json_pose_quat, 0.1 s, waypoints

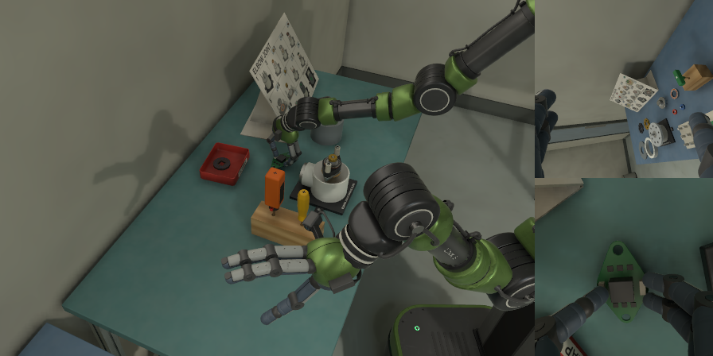R 661 -411 851, 7 -5 -100, -77 63 -9, 33, tips 0 -24 145, 12 27 146, -12 26 146. L 717 391 1312, 92 25 -32, -31 -8 -95, 126, tips 0 75 145, 12 -74 147, -12 -74 147. Base. Camera 696 751 1888, 1 -72 -70, -100 -1 0
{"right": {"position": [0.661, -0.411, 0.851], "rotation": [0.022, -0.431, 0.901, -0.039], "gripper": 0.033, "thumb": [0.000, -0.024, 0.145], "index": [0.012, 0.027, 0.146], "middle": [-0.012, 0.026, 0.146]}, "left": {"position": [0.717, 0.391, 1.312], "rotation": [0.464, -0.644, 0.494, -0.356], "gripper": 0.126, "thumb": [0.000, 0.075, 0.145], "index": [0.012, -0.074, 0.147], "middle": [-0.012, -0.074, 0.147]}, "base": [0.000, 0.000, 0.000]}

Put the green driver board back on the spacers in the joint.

{"right": {"position": [0.661, -0.411, 0.863], "rotation": [0.016, -0.431, 0.901, -0.039], "gripper": 0.018, "thumb": [0.000, -0.014, 0.142], "index": [0.012, 0.019, 0.145], "middle": [-0.012, 0.016, 0.144]}, "left": {"position": [0.718, 0.391, 1.312], "rotation": [0.462, -0.643, 0.496, -0.356]}}
